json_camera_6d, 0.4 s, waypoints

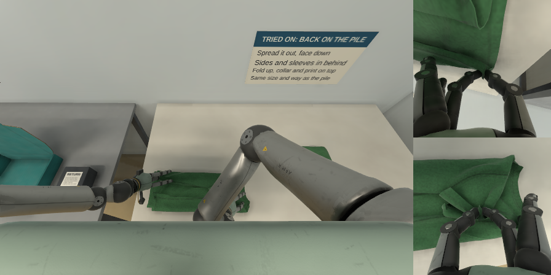R 87 282 779, 14 -2 99, 99 -1 -14, 0, tips 0 -13 146, 23 84 143, 0 5 147, -23 78 145. L -260 189 840, 24 -4 97, -97 -1 24, 0, tips 0 11 146, 23 -87 141, 0 -6 147, -23 -78 145. Base. Head 0 57. Camera 846, 0 -54 -84
{"right": {"position": [0.087, 0.282, 0.779], "rotation": [-0.009, -1.000, -0.016, 0.991, -0.007, -0.137], "gripper": 0.000, "thumb": [0.000, -0.013, 0.146], "index": [0.023, 0.084, 0.143], "middle": [0.000, 0.005, 0.147], "ring": [-0.023, 0.078, 0.145]}, "left": {"position": [-0.260, 0.189, 0.840], "rotation": [-0.002, 0.999, 0.044, -0.970, -0.012, 0.242], "gripper": 0.000, "thumb": [0.000, 0.011, 0.146], "index": [0.023, -0.087, 0.141], "middle": [0.000, -0.006, 0.147], "ring": [-0.023, -0.078, 0.145]}, "base": [0.000, 0.000, 0.000], "head": [-0.001, 1.000]}

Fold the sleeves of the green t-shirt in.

{"right": {"position": [0.087, 0.282, 0.779], "rotation": [-0.009, -1.000, -0.016, 0.991, -0.007, -0.137], "gripper": 0.001, "thumb": [0.000, -0.022, 0.144], "index": [0.023, 0.101, 0.131], "middle": [0.000, 0.016, 0.145], "ring": [-0.023, 0.098, 0.133]}, "left": {"position": [-0.260, 0.189, 0.835], "rotation": [-0.002, 0.999, 0.044, -0.970, -0.012, 0.243], "gripper": 0.001, "thumb": [0.000, 0.021, 0.144], "index": [0.023, -0.098, 0.133], "middle": [0.000, -0.016, 0.145], "ring": [-0.023, -0.095, 0.135]}, "base": [0.000, 0.000, 0.000], "head": [-0.001, 1.000]}
